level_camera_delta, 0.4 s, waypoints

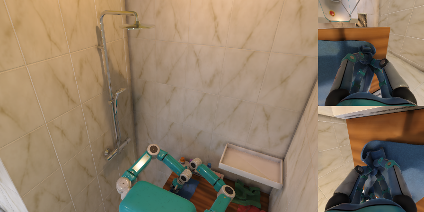R 189 1305 1148, -41 89 22, 21 33 -92, 6, tips 0 0 122, 17 0 123, 0 19 123, -8 0 122. L 103 1310 1035, -39 90 22, -90 -31 -31, 4, tips 0 2 122, 16 0 121, 0 -16 121, -8 0 123. Base. Camera 1357, 0 49 87, 100 0 0

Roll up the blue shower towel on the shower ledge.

R515510490509500518494t500510494i483500492m500483491r516500491 L514512488510500517496t500490494i487500494m500514494r517500489 B500500500
